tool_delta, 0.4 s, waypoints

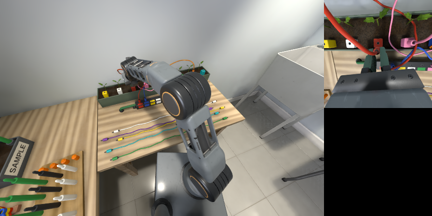R -185 446 535, -23 87 44, 89 0 46, 13. Base. Head 1 53. Camera 603, 0 80 60, 100 0 0

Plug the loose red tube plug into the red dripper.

R502501516502501501487 B500500500
